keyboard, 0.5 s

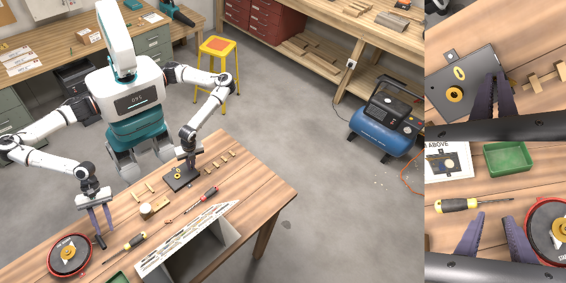R -431 1120 478, 19 82 -54, -94 -1 -35, 39. L -104 1185 825, 1 100 1, 93 -1 38, 8. Base. Camera 2103, 0 77 64, 100 0 0

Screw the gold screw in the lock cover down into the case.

L> e14 z15
